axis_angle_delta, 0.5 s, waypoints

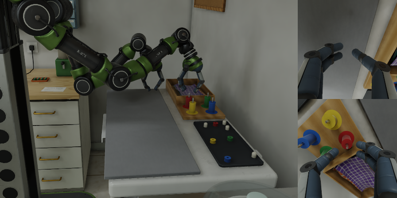R 687 1 111, -4 3 -100, -86 50 5, 37, tips 0 -27 146, 12 27 147, -12 26 147. L 530 122 80, 0 0 -100, 100 1 0, 19, tips 0 18 145, 12 -17 146, -12 -17 146. Base. Camera 342 -1245 513, 12 93 -34, 99 -12 2

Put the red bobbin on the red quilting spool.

right position: -0.1 0.0 0.8; rotation: 0.67 0.74 0.04 0.7; gripper: 3.7; thumb: 0.0 0.0 0.0; index: 0.0 0.0 0.0; middle: 0.0 0.0 0.0
left position: 0.0 0.0 0.0; gripper: 1.9; thumb: 0.0 0.1 0.1; index: 0.0 0.0 0.0; middle: 0.0 0.0 0.0
base: 0.0 0.0 0.0
